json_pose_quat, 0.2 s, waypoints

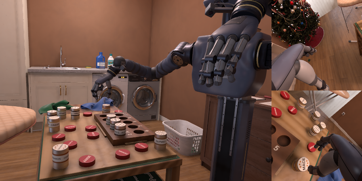R 383 -529 118, -1 -3 -100, 97 -23 -1, 54, tips 15 12 125, 23 81 126, 6 81 125, -10 40 66, -21 39 60. L 545 225 302, 0 0 -100, -100 0 0, 96, tips 15 12 123, 21 -106 124, 4 -106 125, -13 -107 122, -28 -104 102. Base. Camera 956 428 334, -64 -75 -16, -76 65 4
{"right": {"position": [0.383, -0.529, 0.118], "rotation": [0.007, 0.783, 0.621, -0.015], "gripper": 0.054, "thumb": [0.015, 0.012, 0.125], "index": [0.023, 0.081, 0.126], "middle": [0.006, 0.081, 0.125], "ring": [-0.010, 0.040, 0.066], "little": [-0.021, 0.039, 0.060]}, "left": {"position": [0.545, 0.225, 0.302], "rotation": [0.000, 0.707, -0.707, 0.000], "gripper": 0.096, "thumb": [0.015, 0.012, 0.123], "index": [0.021, -0.106, 0.124], "middle": [0.004, -0.106, 0.125], "ring": [-0.013, -0.107, 0.122], "little": [-0.028, -0.104, 0.102]}, "base": [0.000, 0.000, 0.000]}

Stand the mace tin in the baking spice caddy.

{"right": {"position": [0.371, -0.522, 0.106], "rotation": [0.002, 0.779, 0.627, -0.006], "gripper": 0.053, "index": [0.024, 0.082, 0.126], "ring": [-0.010, 0.040, 0.065]}}
